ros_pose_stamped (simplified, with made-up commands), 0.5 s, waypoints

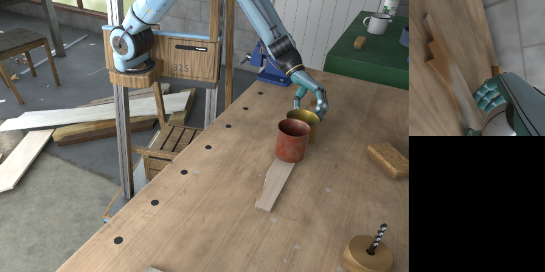R 366 577 14, 56 1 -83, 14 99 10, 42, tips 11 17 124, 21 77 126, 4 69 125, -12 68 122, -28 71 109. Camera 1282 486 578, -78 -21 -60, -26 97 0
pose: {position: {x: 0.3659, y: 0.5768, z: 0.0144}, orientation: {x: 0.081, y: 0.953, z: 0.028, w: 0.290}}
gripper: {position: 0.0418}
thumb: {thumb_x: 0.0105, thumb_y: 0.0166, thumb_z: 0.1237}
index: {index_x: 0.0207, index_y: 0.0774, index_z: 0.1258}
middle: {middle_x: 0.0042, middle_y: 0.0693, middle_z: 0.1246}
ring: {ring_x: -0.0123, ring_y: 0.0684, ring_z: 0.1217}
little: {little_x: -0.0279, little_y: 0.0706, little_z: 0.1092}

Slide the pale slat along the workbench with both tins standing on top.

pose: {position: {x: 0.3633, y: 0.5804, z: 0.0133}, orientation: {x: 0.079, y: 0.954, z: 0.031, w: 0.287}}
gripper: {position: 0.0464}
thumb: {thumb_x: 0.0108, thumb_y: 0.0141, thumb_z: 0.1237}
index: {index_x: 0.0206, index_y: 0.0799, index_z: 0.1258}
middle: {middle_x: 0.0042, middle_y: 0.0717, middle_z: 0.1246}
ring: {ring_x: -0.0123, ring_y: 0.0709, ring_z: 0.1217}
little: {little_x: -0.0279, little_y: 0.0730, little_z: 0.1092}
